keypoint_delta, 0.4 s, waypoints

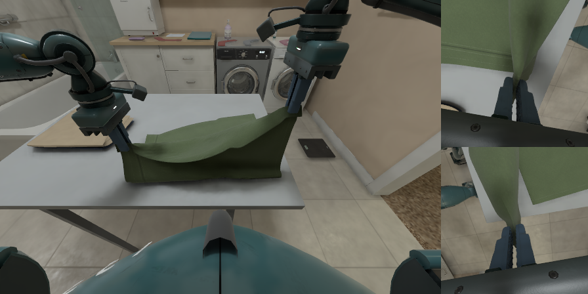R 160 166 296, 1 100 -4, -3 4 100, 7. L -253 271 280, 0 100 -4, 2 -4 -100, 7. Base. Head 0 45. Camera 1196, 0 71 71, 100 0 0

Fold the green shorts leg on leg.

R498516542500498490499500499 L500505517500499490499501499 B500500500 E500500
